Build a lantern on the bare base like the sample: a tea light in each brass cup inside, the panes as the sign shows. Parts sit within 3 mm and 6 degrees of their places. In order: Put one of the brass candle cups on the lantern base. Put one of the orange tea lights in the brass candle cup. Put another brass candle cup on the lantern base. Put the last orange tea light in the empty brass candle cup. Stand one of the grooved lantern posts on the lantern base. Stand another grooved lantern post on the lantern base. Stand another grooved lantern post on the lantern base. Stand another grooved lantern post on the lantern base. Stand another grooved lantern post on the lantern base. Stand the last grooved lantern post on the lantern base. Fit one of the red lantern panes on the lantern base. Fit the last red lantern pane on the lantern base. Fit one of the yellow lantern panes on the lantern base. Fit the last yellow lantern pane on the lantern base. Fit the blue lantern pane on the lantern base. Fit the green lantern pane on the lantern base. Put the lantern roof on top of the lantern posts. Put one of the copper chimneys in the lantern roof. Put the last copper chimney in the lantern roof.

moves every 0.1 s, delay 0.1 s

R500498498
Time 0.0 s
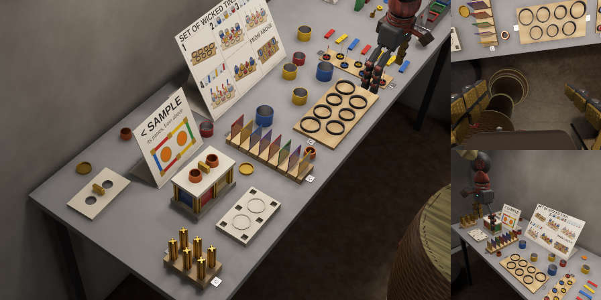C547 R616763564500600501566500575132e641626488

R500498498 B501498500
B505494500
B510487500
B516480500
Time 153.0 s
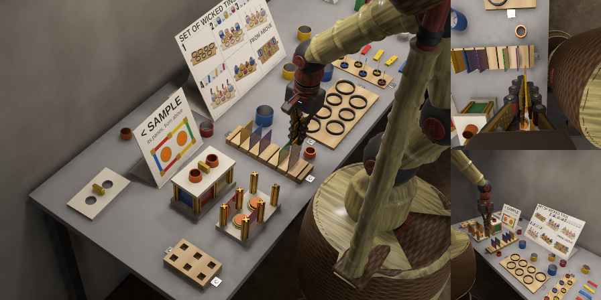C547 R560801542499600499580500440002e610659488

R469489456496500504500
R475493454495500504500
R480496454495500504500
R486501460496500503500
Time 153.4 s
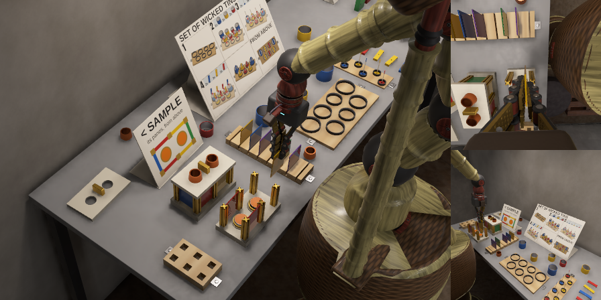C547 R547797524495600495580501440002e615659486

R491505468497500502500
R496508478
R499508490
R501506497
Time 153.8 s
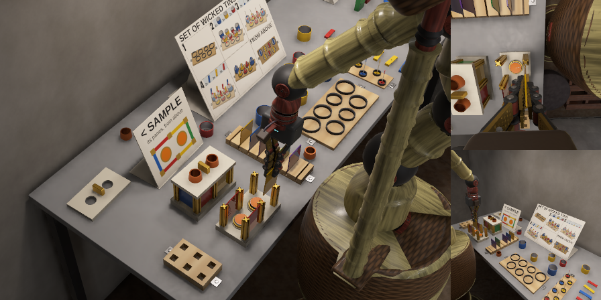C547 R543800512493599492580501441002e617659487

R502503500
R502501500
hold
R501499500
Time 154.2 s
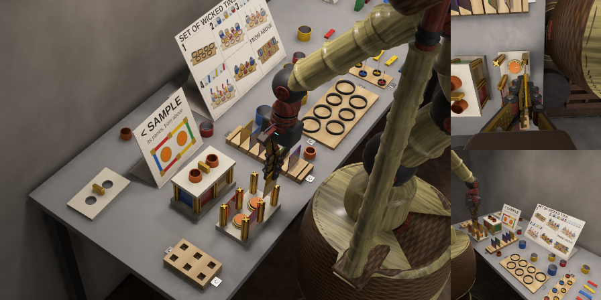C547 R543802512493599492580501440002e615659488

hold
hold
hold
R501500501
R501502501500499500500
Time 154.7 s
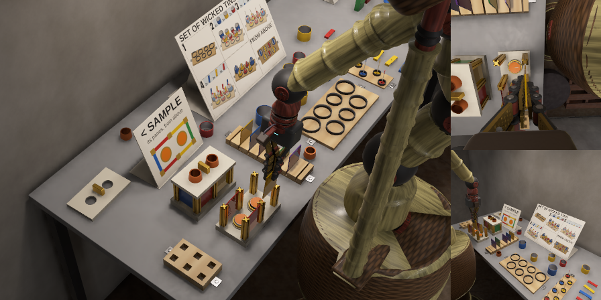C547 R543802512493599492580501440002e615659488

R501503501
R501502500
R502501500
R503501500
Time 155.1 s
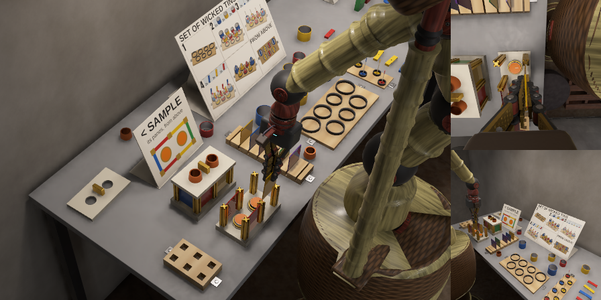C547 R543803512493599492581500441002e613659489

R503502501
R502503502
R502503502
R502502501
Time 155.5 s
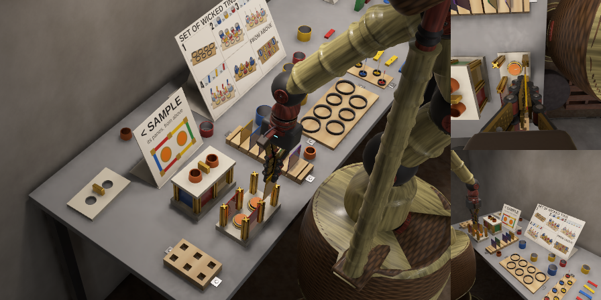C547 R543805513493599492581500441002e612659489

hold
R501499499
hold
hold
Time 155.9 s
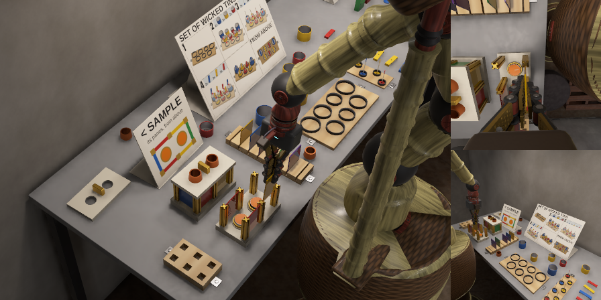C547 R544806513493599492581501441002e612660489

hold
R501499500501500500500
R501500499502500499500
R500502497504500497500
R498506496506500497500
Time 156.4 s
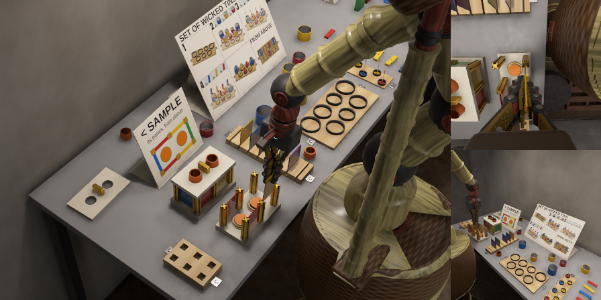C547 R543806512494600493581501441002e611660489

R498516496505500497500
R500526497503500498500
R501529499
R501525501
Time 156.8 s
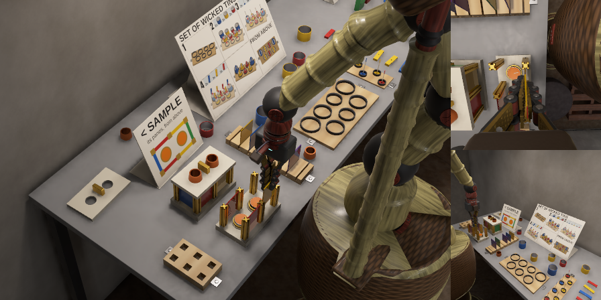C547 R542813511499600500581500441002e603661493

R502520500
R503515500
R502509500
R501505500
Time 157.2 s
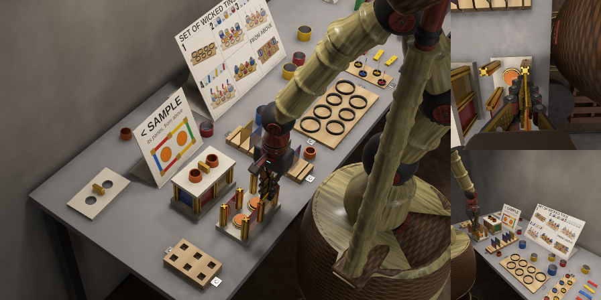C547 R542822511499600500581501441002e593663495

hold
hold
R502500500500500500510
hold
hold
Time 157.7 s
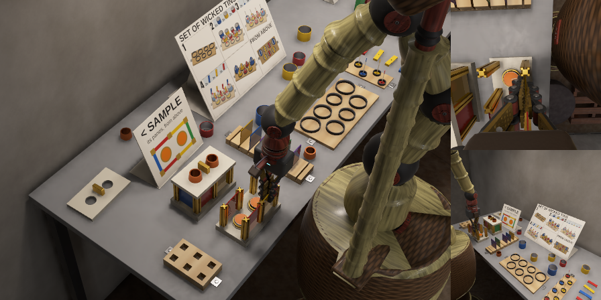C547 R542824511499600500581501441002e592664496

hold
hold
hold
R501497500
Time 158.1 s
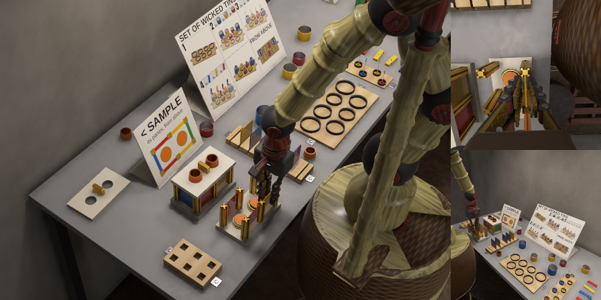C547 R542824511499600500581501441016e592664496

R501492500
R501485501
R501473505
R499466511
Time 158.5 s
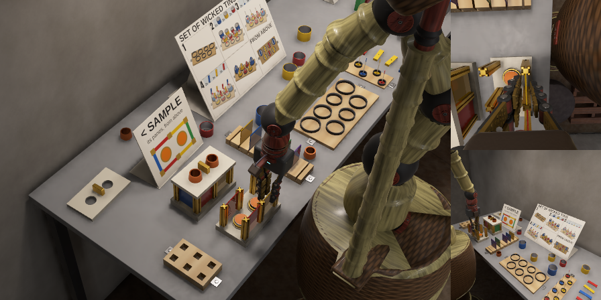C547 R542821511499600500581501441016e594663495

R495472528
R491485546
R489495556
R489499558
